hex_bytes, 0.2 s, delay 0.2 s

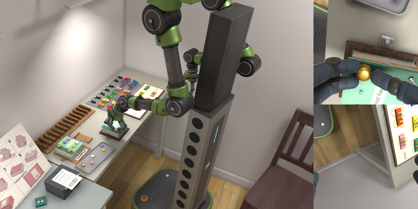R 242 990 1548, -32 91 26, -71 -41 57, 126, tips 0 -75 146, 12 74 147, -12 74 147. L -147 1126 1260, 0 100 0, -95 0 32, 12, tips 0 14 128, 12 -15 130, -12 -15 131. Base. Camera 1179, 5 59 81, 100 -8 0

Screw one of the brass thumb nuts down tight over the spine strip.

800800800800800800000800800800800800800800800800800800800800800800D9980080E801800800800800800800800800800
